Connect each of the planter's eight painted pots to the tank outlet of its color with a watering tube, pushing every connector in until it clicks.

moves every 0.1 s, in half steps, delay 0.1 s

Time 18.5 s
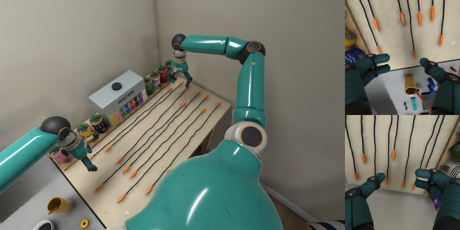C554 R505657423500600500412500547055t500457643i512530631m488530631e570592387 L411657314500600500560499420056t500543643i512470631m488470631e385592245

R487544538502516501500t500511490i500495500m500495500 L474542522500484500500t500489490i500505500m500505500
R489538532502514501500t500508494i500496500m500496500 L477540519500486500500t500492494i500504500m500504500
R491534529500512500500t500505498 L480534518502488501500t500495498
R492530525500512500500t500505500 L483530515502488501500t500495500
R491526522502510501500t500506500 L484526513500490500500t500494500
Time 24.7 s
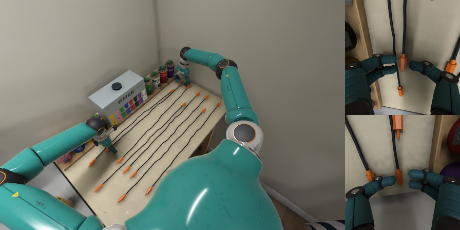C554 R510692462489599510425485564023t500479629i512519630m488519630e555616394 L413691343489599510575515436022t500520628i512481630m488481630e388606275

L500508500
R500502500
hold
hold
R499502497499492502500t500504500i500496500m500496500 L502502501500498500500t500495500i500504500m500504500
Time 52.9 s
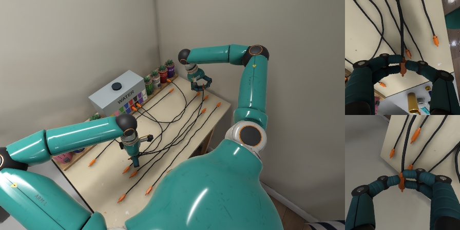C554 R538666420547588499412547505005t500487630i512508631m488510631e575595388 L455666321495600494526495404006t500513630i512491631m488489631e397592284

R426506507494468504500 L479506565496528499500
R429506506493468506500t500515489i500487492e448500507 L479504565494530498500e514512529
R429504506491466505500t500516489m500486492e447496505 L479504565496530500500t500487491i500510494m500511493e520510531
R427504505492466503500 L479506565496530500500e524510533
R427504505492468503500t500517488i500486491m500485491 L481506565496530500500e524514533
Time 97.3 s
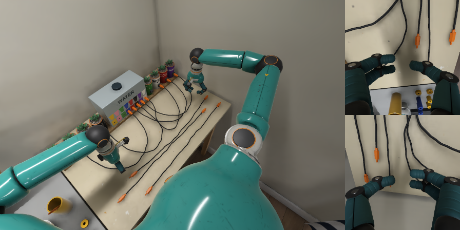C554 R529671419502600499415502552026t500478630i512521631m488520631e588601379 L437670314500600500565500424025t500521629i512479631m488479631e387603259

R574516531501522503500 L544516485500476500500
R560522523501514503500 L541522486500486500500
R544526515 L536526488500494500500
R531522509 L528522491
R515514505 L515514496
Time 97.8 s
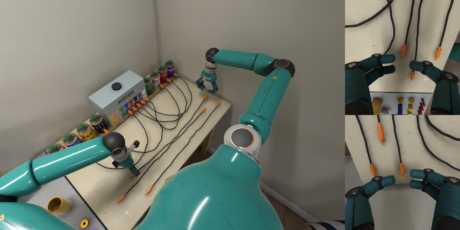C554 R546676425500600500424500565026t500478630i512521631m488520631e597601373 L449676310500600500576500434025t500521629i512479631m488479631e389604266

R505504502
R500500500500502500500 L501500498
hold
R500500500
R500502500 L499502502
R500512500500496500500 L499512502500502500500
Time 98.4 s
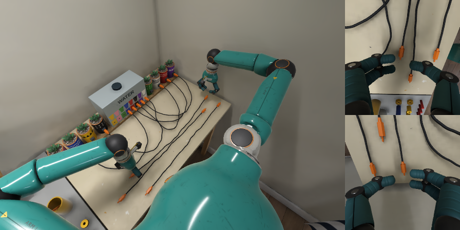C554 R548677426500600500424500565026t500478630i512521631m488520631e598601373 L450677310500600500575500434025t500521629i512479631m488479631e390605268

R499524502500494500500 L499524502500508500500
R497538501500492500500 L499538502500512500500
R497548501500490500500 L498548504500514500500
R497550501 L499550502500510500500
R499548502500498500500 L500548500
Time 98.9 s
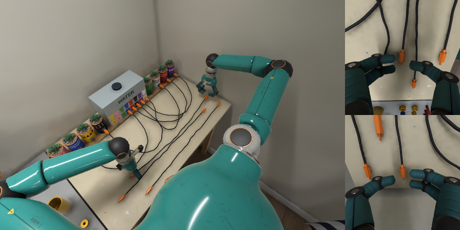C554 R547685426500600500420500560026t500478630i512521631m488520631e596603375 L450685310500600500570500429025t500521629i512479631m488479631e389610269

R500538500 L500538500e498518504
R501526498 L500526500e502510505
R500514500 L500512500
hold
L500500500
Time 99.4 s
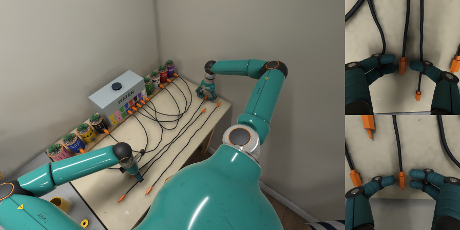C554 R547694426500600500420500560026t500478630i512521631m488520631e594605377 L449694311500600500569500427025t500521629i512479631m488479631e390615271

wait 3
R499502497500498500500t500507500i500495500m500495500 L500504500t500495500i500505500m500505500
R499504497500496500500 L501506503500502500500
Ri500495500m500495500 Li500505500m500505500
Rt500503500i500495500m500495500 L500500500t500497500i500505500m500505500
Rt500502500i500495500m500495500 Li500505500m500505500
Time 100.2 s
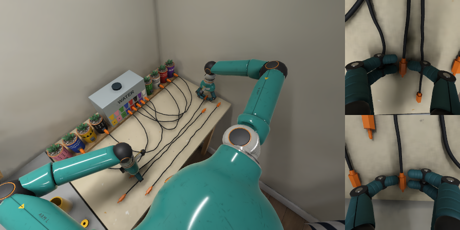C554 R547695426500600500419500558015t500484630i512517631m488516631e594605377 L450694311500600500568500427016t500517629i512484631m488484631e390616271

Rt500502500i500495500m500495500 Lt500497500i500505500m500505500
Rt500498500i500495500m500497500 Lt500497500i500505500m500505500
Ri500495500m500500499 Lt500501500i500505500m500500499
Ri500495500 Li500505500
Ri500495500 Li500505499
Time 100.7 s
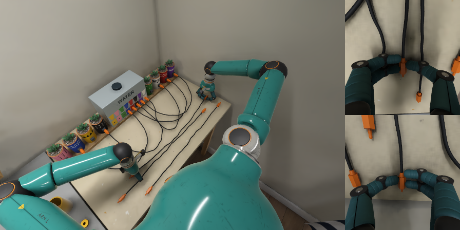C554 R547695426500600500419500558010t500484630i512510631m488512631e594605377 L450694311500600500568500427009t500515630i512490631m488488631e390616271

Rt500504498i500498499m500497499 Lt500495498i500502499m500504499
Rt500510495i500495496m500492497 Li500500499
Rt500513493i500493495m500490495
Rt500509495i500494495m500493496 Li500501498
R500498500t500511494i500492495m500492496 L500500500i500502499
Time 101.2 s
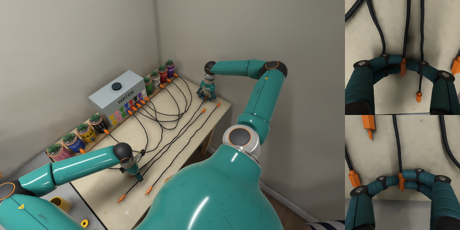C554 R547695426500600500419500558006t500486629i512507630m488510630e594605377 L450694311500600500568500427007t500514629i512492631m488489630e390616271

R499488497m500491496 L502488501
R497472497i500491495 L503474503
R501454494502496501500t500512493m500490495 L505456502500504500500t500496498i500503498m500504498
R502440490503492499500 L511442500500506500500
R510430483503484497500t500513492i500489494m500489494 L519430493497514503500
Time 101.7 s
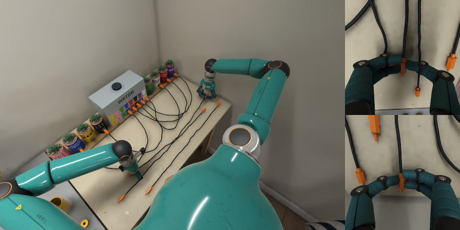C554 R547689425500600500418500557005t500486629i512507631m488510630e596604375 L450689311500600500567500426006t500514629i512492631m488489631e390613271

R518426475503474497500 L527424488496524505500t500495497i500504498m500506497
R515430472505468498500t500514491i500488493m500488494 L530428492498530505500e523448521
R503440473506464496500 L527440499498532505500t500494497i500505498e524454524
R480458482503464497500t500515490i500487492m500487493e504496495 L515460520498534505500
R457476489501464498500 L503478543500536504500t500492496i500506497m500507496
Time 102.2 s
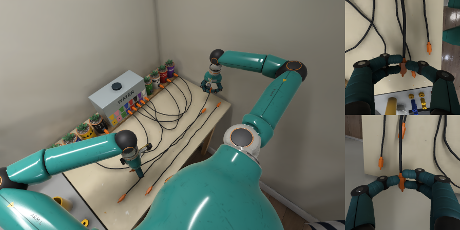C554 R550670419502600505406500535005t500487630i512507631m488510631e604599367 L457670309495600498549501413006t500514630i512492631m488490631e395600275

R436496495498462499500t500517489i500486491m500486492 L491496559503538503500
R421504500499462502500 L482502573506538501500t500491495i500507496m500508495
R416512502497464501500 L478512578506536501500
R413512503498464499500e437504542 L480514579508536501500e508514517
R413514503500464500500 L480514579509538500500t500490495i500508496m500510495e507514514
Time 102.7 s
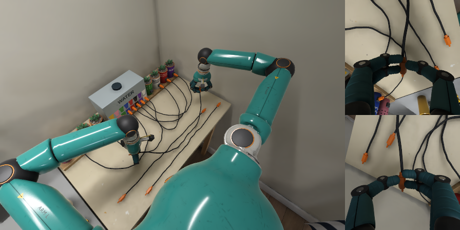C554 R532668417500600505400500501005t500487630i512507631m488510631e595601375 L454668326493600503516505401006t500514630i512492631m488490630e398602281

R413512503499464502500 L480512579509538500500e510518518
R416512502497464501500 L478512578507538499500t500489494i500509495m500510494e510520518
R415512503500464500500 L480512579507538499500e510522518
R413514503500464500500 L477512580507538499500t500487492i500510494m500511494e511520518
R413514503497462501500 L478514578508538497500
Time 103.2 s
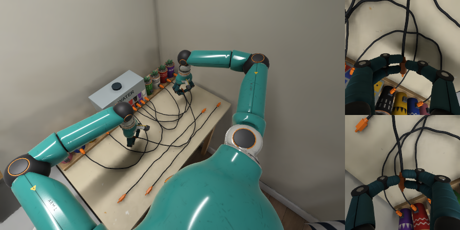C554 R508672418499600504406500467005t500487630i512507631m488510631e576602385 L449671348496599512481511402005t500513630i512492631m488490631e401607286

R413510503499464502500 L478512578508536497500t500486491i500511493m500512494
R414512501500464500500 L480514579508536497500
R420516503500466500500 L477516575507536499500t500485490i500512492m500513493
R426520508500468500500 L476520568505534498500
R439528514500472500500 L475526557503528497500t500484489i500513492m500514492
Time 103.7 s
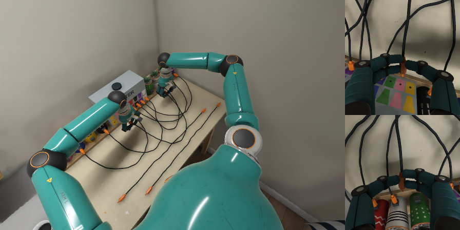C554 R484676419498600502423500437005t500487630i512507631m488510631e554607389 L443675370504598517449517415005t500513630i512492631m488490631e407614293

R454534519500478500500 L473532540503522499500
R467530520499484502500 L474530528502518501500i500514491m500515491
R477524516499488502500e469508497 L481524518502512501500t500483488
R490514508e486504498 L491514509
L497504503
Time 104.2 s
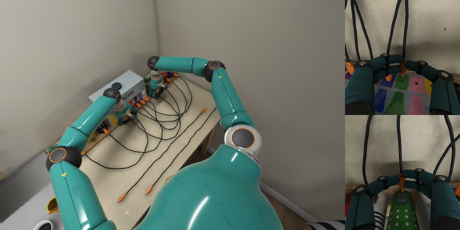C554 R473683424497600501437499423005t500487630i512507631m488510631e540613390 L436683380509598517434519427005t500513630i512492631m488490631e412621298

L500500500
R502500501502500501500
R500500500
hold
hold
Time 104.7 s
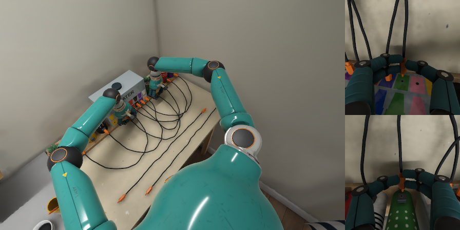C554 R472684424497600502437500422005t500487630i512507631m488510631e540613390 L436683381508598518434519428005t500513630i512492631m488490631e412622298

R495498506500502500500 L496498505
R490498513500504500500 L489498510500498500500
R487500514 L486498511
R488500512 L486500511
R489500510 L488498512
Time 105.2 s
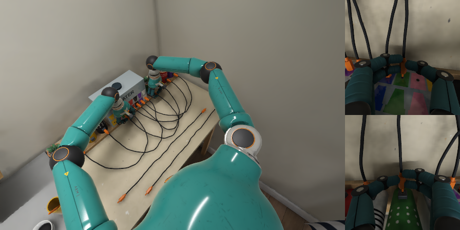C554 R470684426497600502436500423005t500487630i512507631m488510631e537614389 L434683382508598518434519427005t500513630i512492631m488490631e413622299

R489498510 L489498510
R486498511 L486498511
R483498512 L485498513
R483498512 L483498514
R483498514 L480498515
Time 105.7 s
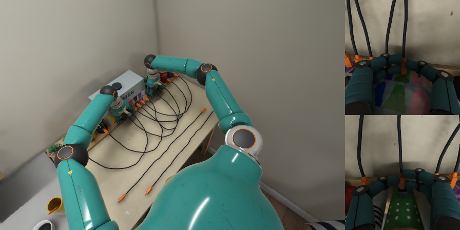C554 R468684428498600502436500423005t500487630i512507631m488510631e533615388 L432683384509598517434519427005t500513630i512493631m488490631e416623300

R483498514t500517488m500485491
hold
R493500506 L493500506
R497500501 L497500503e496490498
R497500501 L497500501
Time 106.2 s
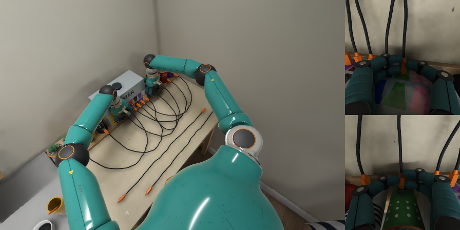C554 R468683429497600502436500423005t500487630i512507631m488510631e531616388 L431683385508598518434519427005t500513630i512493631m488490631e416623301

R497500501
R497500501500500500500
hold
Lt500482488i500514491m500515491
Rt500512492i500491493m500490494 L497500501t500487491i500509493m500510493
Rt500502496i500503497m500500497 L500500500t500498497i500497497m500499497
R500500500t500493500i500512499m500509499 Lt500507499i500488499m500491499
Rt500490502i500513500m500511500 L500500500t500509501i500487500m500489500
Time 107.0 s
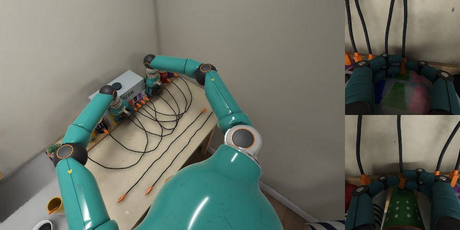C554 R468684429498600502436500423006t500487629i512509630m488511630e532616388 L431683385508598518434519427006t500513630i512491630m488489631e415621301

Rt500490502i500511501m500510501 Lt500510501i500489501m500490500
R501498498t500496500m500505501 L501500498t500505500m500495500
R503490497i500502500m500501500 L502490496t500501499i500498500
R506478496 L504478495
R510464492500506500500 L510464492500496500500
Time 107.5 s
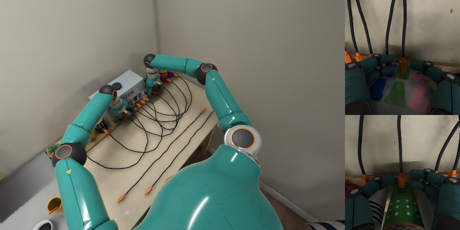C554 R468682428497600502436500423026t500478630i512521630m488521631e533615388 L431681384508598518434519427026t500522629i512479631m488479630e415621300

R517456486500512500500e525468503 L517456486500490500500
R527458479500518500500e539462502 L525456478500480500500
R534464474500526500500 L531464470500472500500
R541472472500534500500 L529474460497468501500
R545480474499536497500 L523480449496464500500
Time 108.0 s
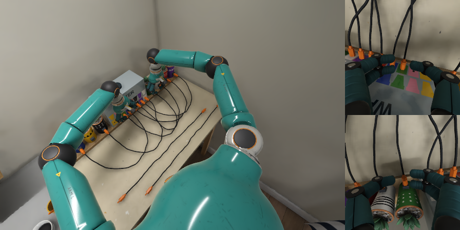C554 R475672423497600503424500436026t500478630i512521630m488521631e542607389 L438671379505598519448519417026t500522629i512479631m488479630e411614297

R547488477499536497500 L514488439493464501500
R551494479498538499500 L504494432490464502500
R552498482498538499500 L500500428489464500500e471480467
R551502484498536499500 L499502425489464500500
R551502484500536500500 L498502427489464500500
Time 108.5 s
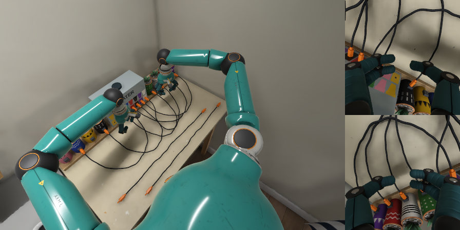C554 R488669417499600502406500466026t500478630i512521630m488521631e557604389 L440669360498599513479512403026t500522629i512479631m488479630e404608289

R553502484500536500500 L498502427489464500500
R553502484498536499500 L498502427487464499500
R551502484498536499500e545490487 L498502427488464497500
R552502482498536499500e549490485 L497502424488464497500
R552500482498536499500e547492484 L497502424490464498500
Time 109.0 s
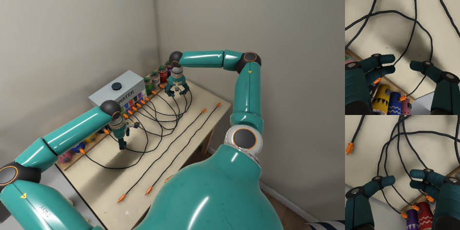C554 R503670412500600502400500500026t500478630i512521630m488521631e571602386 L439669340497600502513503401026t500522629i512479631m488479630e397606280

R551502484498538499500 L498502427491464496500
R551502484500536500500 L498502427489464495500
R551502484500536500500 L498502427489464495500e477488453
R551502484498536499500 L498502427492464494500
R554502483498536499500 L496500426492464494500
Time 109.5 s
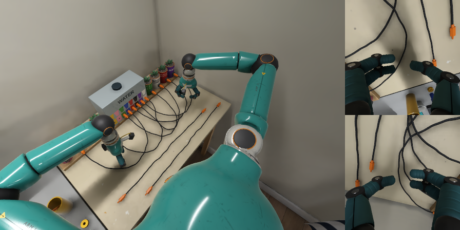C554 R517670408500600501406499535026t500478630i512521630m488521631e585600381 L439670319501600494546494411026t500522629i512479631m488479630e390604268

R554502483498538499500 L497502424490466493500
R551502484500536500500 L498504427493466492500
R551506484500534500500 L498506427494466493500
R552514482500526500500 L499514429494474493500
R550524481498518499500 L500524436495484496500
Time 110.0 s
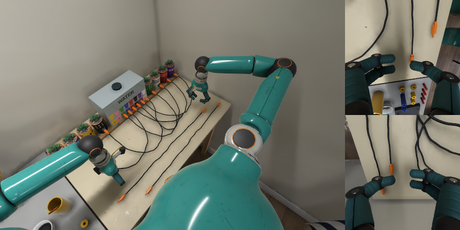C554 R531672403500600501423499564026t500478630i512521630m488521631e597600373 L438671298511599489571485431026t500522629i512479631m488479630e384603250

R542528484 L501526450497492497500
R532524488499502502500 L503524464499496497500
R519514493 L500516480
R505504498500500500500
L500500500
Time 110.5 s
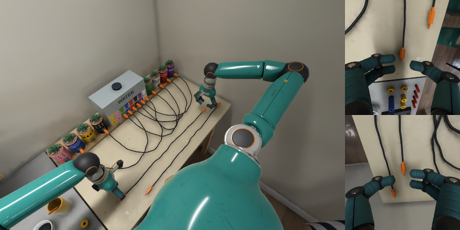C554 R540677399499600500427499568026t500478630i512521630m488521631e605599366 L438677288514598489575482436026t500522629i512479631m488479630e382605239

hold
R500502500
R500512500 L503510497
R499524502 L505522494
R498536504500498500500 L507534490
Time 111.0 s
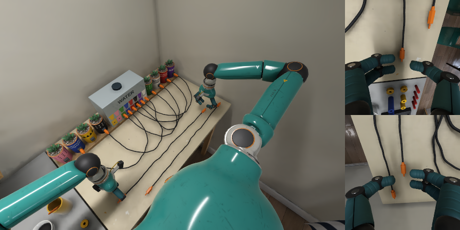C554 R540679399500600500427500568026t500478630i512521630m488521631e605600367 L439678288514598489574482436026t500522629i512479631m488479630e382606240

R497546503 L508542488e499516506
R499550502500498500500 L507548490
R500548500 L504546495
R500538500 L503540499
R500528500 L500528500
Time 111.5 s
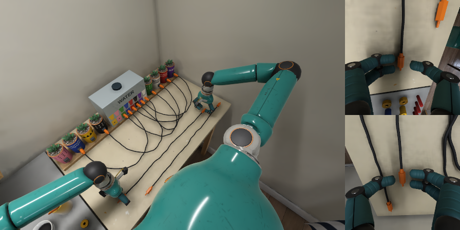C554 R540691400500600500426500567026t500478630i512521630m488521631e601601370 L440690286514598488574482436026t500522629i512479631m488479630e381611241

R500516500 L500514500
L500504500
hold
hold
R500502500t500506500i500495500m500495500 L499504502t500494500i500505500m500504500
R500504500 L499506502
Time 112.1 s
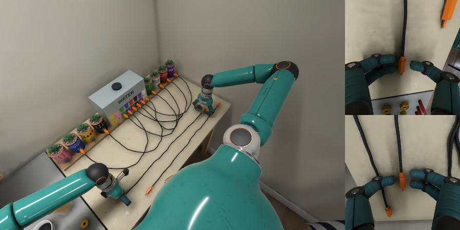C554 R540694400500600500426500567025t500478630i512521630m488521631e600602371 L440693286513598489574482436026t500522629i512479631m488479630e381614242

R500504500500498500500i500495500m500495500 L499504502i500505500m500505500
Rt500503500i500495500m500495500 Lt500497500i500505500m500505500
Rt500502500i500495500m500495500 Lt500498500i500505500m500504500
Rt500503500i500495500m500495500 L500502500t500498500i500505500m500505500
Rt500503500i500495500m500495500 Lt500497500i500505500m500505500
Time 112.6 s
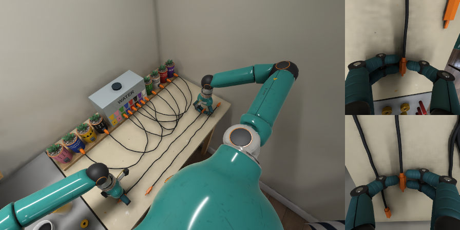C554 R540695400500600500425500566011t500485630i512513631m488513631e600602371 L440694286513598489574482436012t500515629i512487631m488486630e381614243

Rt500499500i500495500m500499500 Lt500496500i500505500
Ri500495500 Lt500501500i500505500m500499500
Ri500495500m500501499 Li500505500m500499500
Rt500505498i500499499m500497499 Lt500497498i500502499m500503499
Rm500496499 Lt500490494i500505496m500508496
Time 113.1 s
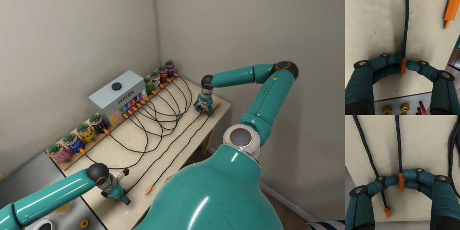C554 R540695400500600500425500566008t500484630i512507631m488512631e600602371 L440694286513598489574482436008t500515630i512493631m488488631e381615243

R501498498i500500499m500496499 L500498500t500484490i500509493m500512493
R499486497i500498499 L502486501t500483489i500512492m500512493
R496472498 L503472503m500513494
R495456498500498500500t500504498i500496498m500496498 L501458507501504503500
R491444496501492498500 L501446512502508505500t500483488i500513492
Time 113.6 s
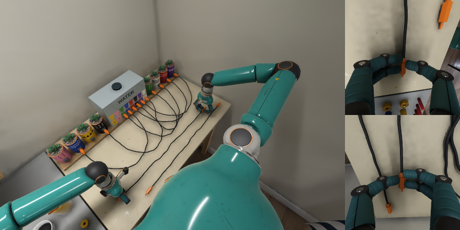C554 R539691400500600500425500566006t500486630i512508631m488511631e601601371 L440690286513598489574483435005t500513630i512492631m488489630e381613242

R481440498503482497500t500505497m500495498 L502440521503516508500m500513493
R472442498503474497500 L498442528505524513500
R464448497504468495500t500507496i500495497m500494497e493496506 L492448532506530516500e511462534
R456454496504466495500e474496519 L488454532507532514500e511464525
R443464490504464495500 L479464528508534510500
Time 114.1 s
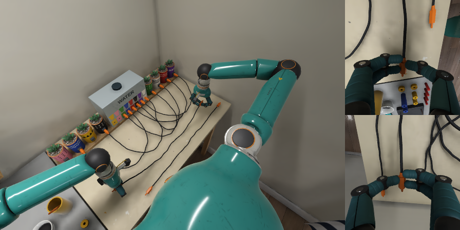C554 R532675399502600504412500548006t500486630i512508631m488510631e600600370 L439675293500600492561493421005t500513630i512492631m488489630e384604248

R430476484502464495500t500508495i500493496m500493496 L469476525507536508500
R418490478500464496500 L458488521505536504500
R409498474498464495500 L451498517503536499500
R404504470498464495500t500509495i500492496m500492496 L445504515502536496500
R402506469500466496500e399500535 L443506514501536498500
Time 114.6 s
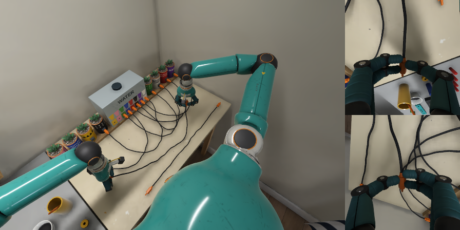C554 R511671393505600506401504515006t500487630i512508631m488510631e584600381 L429670299495600498531500405005t500513630i512492631m488489630e384601245

R401508471500466496500t500510494i500492495m500491495e397500528 L443506514501536498500
R399508470500464496500e392504521 L443508514501536498500
R400508468500464496500t500511493i500491494m500490494e393504513 L442508516501536498500m500514493
R402506469500464496500 L443506514501536498500
R402508469500464496500t500512493i500490494 L443506514502536496500
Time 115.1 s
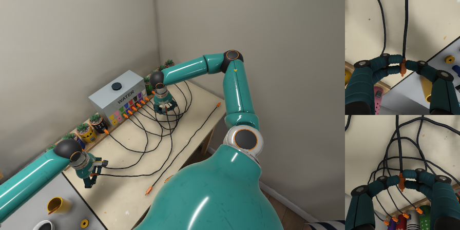C554 R483673385508599508402509482005t500486630i512508631m488510631e554601388 L413672303497600500497500400005t500513630i512492631m488489630e382604237

R402510469502466495500 L443508514500536496500
R400508468502466495500t500513492i500489493m500489494 L443506514499536497500
R400508468502464496500e398510474 L443506514500536500500
R402508469502464496500t500514491m500488493e399510466 L443508514501536498500
R404506470503466497500e406510460 L443508514499536497500
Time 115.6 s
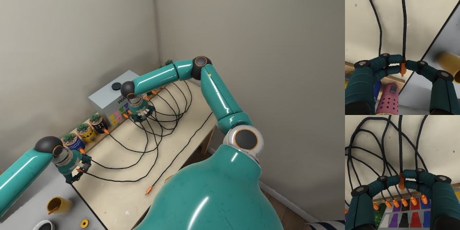C554 R456675376510599512414515450005t500487630i512508631m488510631e525604384 L397674307500600500464500407005t500513630i512493631m488489630e382606235

R408510476503466497500t500515490i500488492m500487492 L446510517498536499500
R417518485503468497500 L450518519500532500500
R435528497501474498500 L455526522500526500500
R454532510500480500500t500516489i500487491m500486491 L463530523500522500500
R470530517502486501500 L476528520500516500500
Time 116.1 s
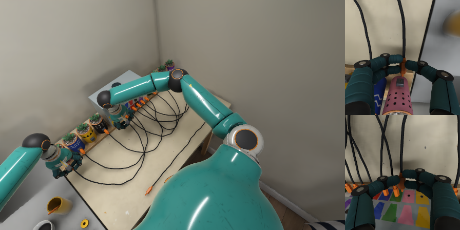C554 R434680372510598517432519429005t500487630i512508631m488510631e502609373 L383679312502600499438500421005t500513630i512493631m488489630e381610238

R481524513501490503500 L483522514500510500500e501506513
R490512507 L490512507
hold
hold
L500500500502500501500
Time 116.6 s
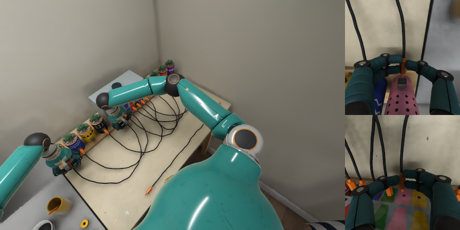C554 R430684375508598518437519425005t500487630i512508631m488510631e499613371 L380682315502600498433500426005t500513630i512493631m488490630e381612242

L500500500
hold
R499500502 L499500502
R492502503500498500500 L496500505503500503500
R487504505 L491502509506500507500
R486502507 L489502510
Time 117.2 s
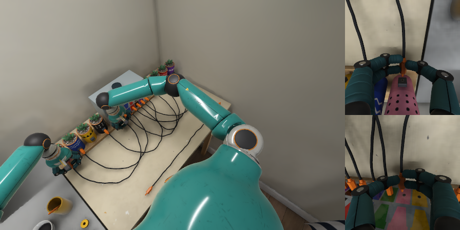C554 R429684375507598518437519424005t500487630i512508631m488510631e499614371 L380683316500600500433500426005t500513630i512493631m488490630e381612242

R485500509 L489500510
R487498509 L489500510
R489496510 L489500510
R486496511 L486500511
R485496513t500517488i500486491m500485492 L485500513
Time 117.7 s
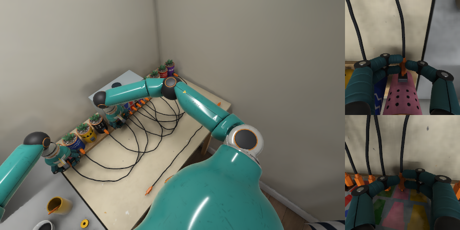C554 R426684377508598518437519424005t500487630i512508631m488510631e496615368 L377683318498600501433500425005t500513630i512493631m488490630e382613244

R485498513 L485500513
R483498514 L483500514
R483498514 L483500514
hold
R493500506 L493500506
